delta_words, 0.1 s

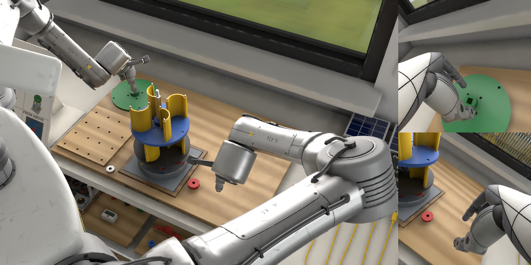R 55 946 760, -16 98 6, 33 0 95, 23, tips 14 24 134, 16 78 136, 7 46 80, -11 43 71. L -217 1017 1216, 19 98 5, 23 1 -97, 25, tips 14 -22 134, 16 -80 135, 7 -46 80, -11 -44 71. Camera 1086, 0 72 70, 100 0 0

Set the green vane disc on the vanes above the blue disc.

R right 0 close 1t500499500i500500500m500500500r500500500 L left 2 down 4 near 1 cw 1 tipright 1t500501500i500500500m500500500r500500500
